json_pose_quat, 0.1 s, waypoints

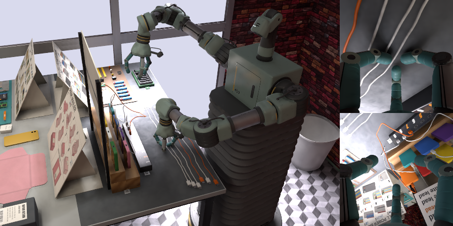R 449 -362 308, 23 7 -97, 93 27 24, 72, tips 0 -44 147, 38 22 147, -38 22 147. L 413 -147 -1, 0 0 -100, 57 82 0, 18, tips 0 17 132, 15 -9 132, -14 -8 132. Base. Camera 1034 944 1116, -41 -70 -59, -87 49 3
{"right": {"position": [0.449, -0.362, 0.308], "rotation": [0.074, 0.598, 0.792, 0.098], "gripper": 0.072, "thumb": [0.000, -0.044, 0.147], "index": [0.038, 0.022, 0.147], "middle": [-0.038, 0.022, 0.147]}, "left": {"position": [0.413, -0.147, -0.001], "rotation": [0.001, 0.301, 0.954, -0.001], "gripper": 0.018, "thumb": [0.000, 0.017, 0.132], "index": [0.015, -0.009, 0.132], "middle": [-0.014, -0.008, 0.132]}, "base": [0.000, 0.000, 0.000]}

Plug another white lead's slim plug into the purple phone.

{"right": {"position": [0.449, -0.361, 0.308], "index": [0.038, 0.022, 0.146]}, "left": {"position": [0.414, -0.146, -0.001], "rotation": [0.002, 0.300, 0.954, -0.001], "middle": [-0.015, -0.008, 0.132]}}
